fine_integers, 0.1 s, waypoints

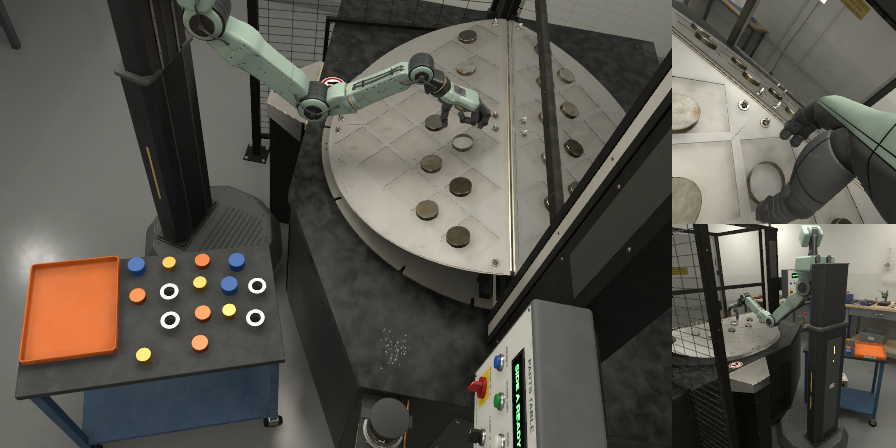R 811 260 1047, 22 5 -97, 93 30 23, 90, tips 20 2 149, 31 110 150, 8 110 150, -13 49 80. Base. Camera 842 -1142 2292, -15 56 -81, 92 39 9
81062,26001,104682,17542,24083,2652,8967,1963,158,14895,3061,11033,15006,809,11036,14981,-1327,4876,7953,0,0,0

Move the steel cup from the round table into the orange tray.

81674,24459,104916,17540,24079,2654,9005,1974,83,14871,3057,11111,15014,810,11052,14982,-1326,4891,7967,93,0,-8
